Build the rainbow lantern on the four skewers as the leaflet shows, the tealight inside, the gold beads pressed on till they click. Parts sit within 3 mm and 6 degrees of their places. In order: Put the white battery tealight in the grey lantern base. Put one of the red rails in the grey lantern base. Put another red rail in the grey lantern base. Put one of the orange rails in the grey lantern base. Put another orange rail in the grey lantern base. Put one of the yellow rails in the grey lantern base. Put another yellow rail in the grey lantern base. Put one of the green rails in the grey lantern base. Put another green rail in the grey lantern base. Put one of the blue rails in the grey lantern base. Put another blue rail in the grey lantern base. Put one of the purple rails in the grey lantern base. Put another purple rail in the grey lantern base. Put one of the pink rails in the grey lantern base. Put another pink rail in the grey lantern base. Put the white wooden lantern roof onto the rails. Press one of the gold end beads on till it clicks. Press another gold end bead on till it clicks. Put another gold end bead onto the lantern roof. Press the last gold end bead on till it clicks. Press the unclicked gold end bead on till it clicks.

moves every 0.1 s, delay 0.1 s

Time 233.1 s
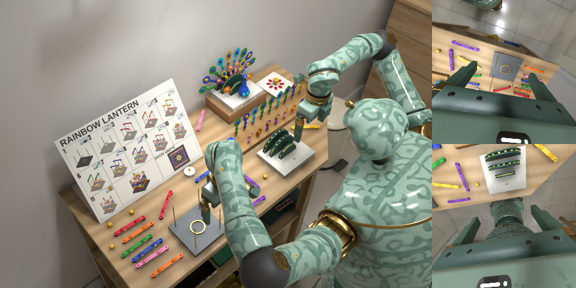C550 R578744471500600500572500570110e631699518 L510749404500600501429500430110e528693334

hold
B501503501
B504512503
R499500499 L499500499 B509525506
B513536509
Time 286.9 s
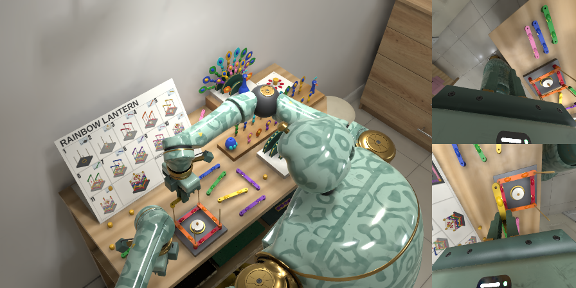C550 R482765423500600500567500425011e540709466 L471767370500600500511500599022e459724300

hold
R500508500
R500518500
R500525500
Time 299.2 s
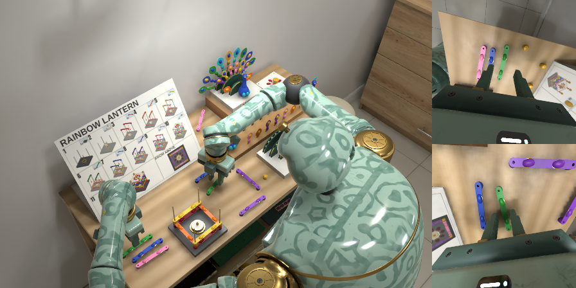C550 R507793458500600500583500445026e568723493 L444781399500600500434500575044e452729327

R500506499
R500502500
hold
hold
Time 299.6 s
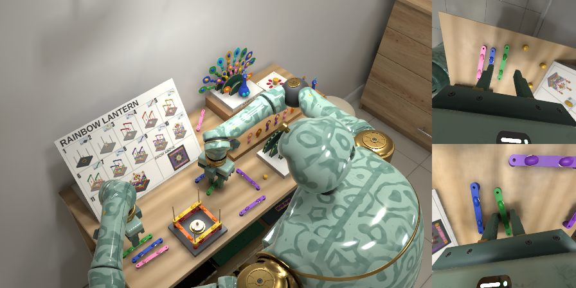C550 R507797458500600500583500445026e567725493 L444781399500600500434500575044e452729327

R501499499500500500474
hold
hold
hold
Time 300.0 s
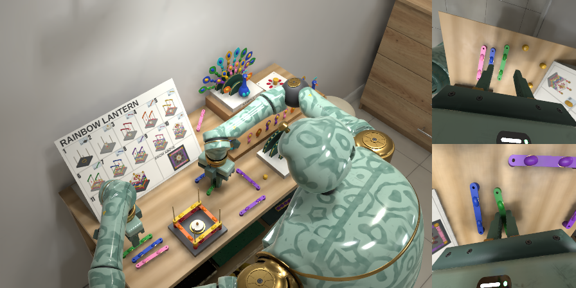C550 R507796458500600500583500445011e567725493 L444781399500600500434500575044e452729327

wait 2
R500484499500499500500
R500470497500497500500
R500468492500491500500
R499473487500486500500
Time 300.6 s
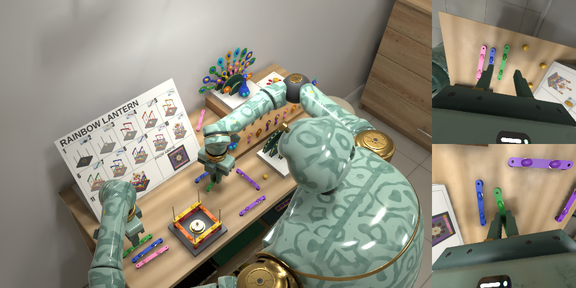C550 R507788457500600500585500448011e567721493 L444781399500600500434500575044e452729327

R498476483500483500500
R498478482500482499500
R497479482500481500500
R497479482499481500500
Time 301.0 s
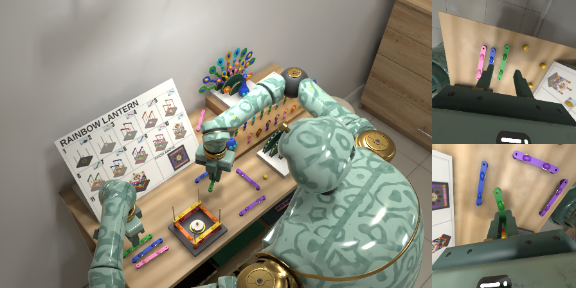C550 R506778450500600500596500472011e564714491 L444781399500600500434500575044e452729327

R498479482499481500500
R498479483500482500500
R498480482500482500500e491489491
R498480482500481500500
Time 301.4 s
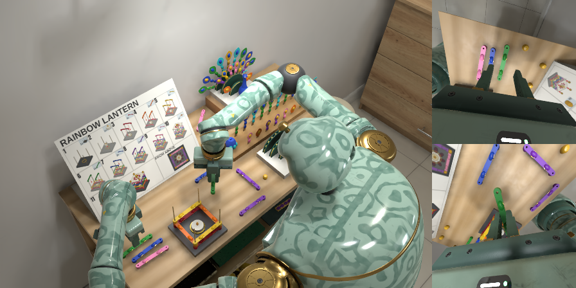C550 R505769442500600500600500501011e560707488 L444781399500600500434500575044e452729327

R498479482500481500500
R498479482500481500500
R498480483500482500500
R498482483500482500500
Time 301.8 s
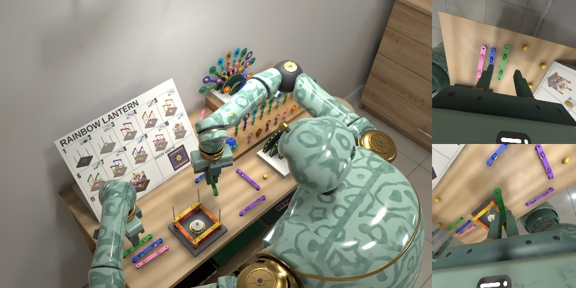C550 R503760434500600500595500530011e556701483 L444781399500600500434500575044e452729327

R498488482500481500500
R498495482500482500500
R498499485500484500500
R498502487499486500500
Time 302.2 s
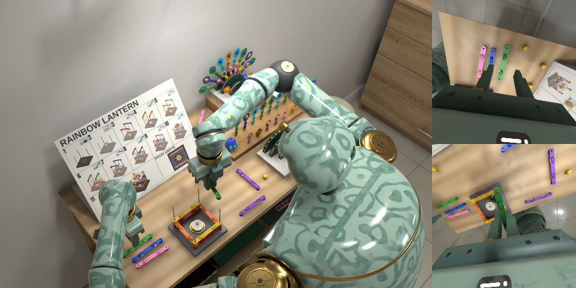C550 R502756427500600500584500555011e553696478 L444781399500600500434500575044e452729327

R499508490499490500500
R500512494500493501500
R500510496
R500506498500499500500
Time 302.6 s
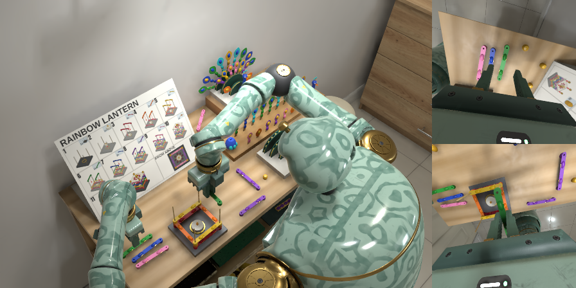C550 R502760423500600500575500566011e550698476 L444781399500600500434500575044e452729327

hold
hold
hold
R501503500
R501506500
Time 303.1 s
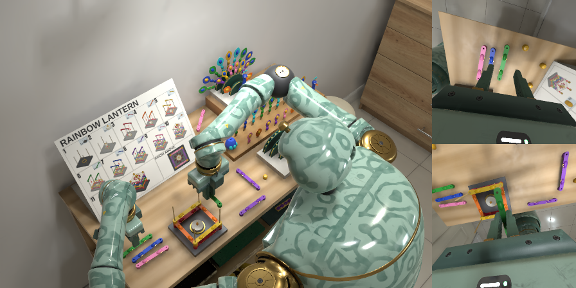C550 R501761423500600500575500566011e549699476 L444781399500600500434500575044e452729327

R501510500
R501511500
R500507499
hold
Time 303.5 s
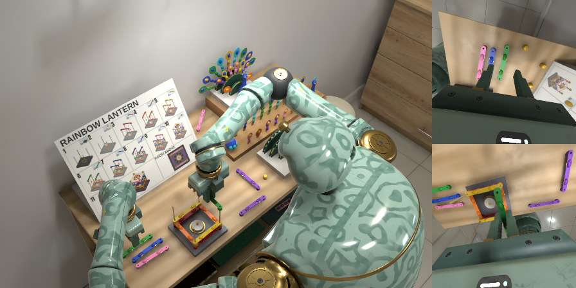C550 R502765423500600500575500566011e549702476 L444781399500600500434500575044e452729327

hold
R501499500
R501501500 L501503500501500500475
R500508500 L501518500
R500518500 L501532499
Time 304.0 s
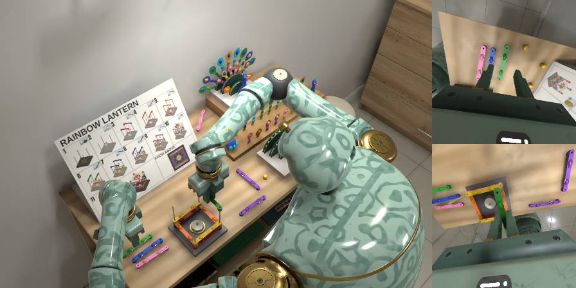C550 R502766423500600500575500566011e549702476 L444782399500600501434500575022e453731327

R500531500 L501533499
R500539500e496527501 L501525500
R500530500 L500514500
R500515500 L500506500
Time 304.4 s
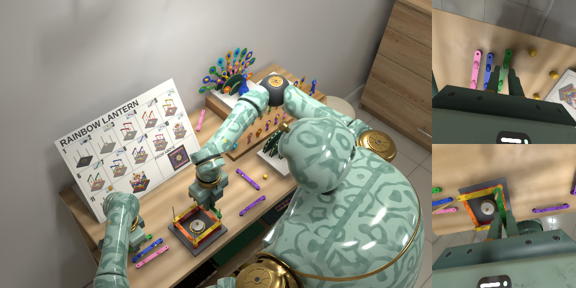C550 R502778423501600500575500566011e547710476 L444794399500600500434500575019e454737327

R501505500 L501501499
hold
hold
R500499500500500500511 L500499500500500500481
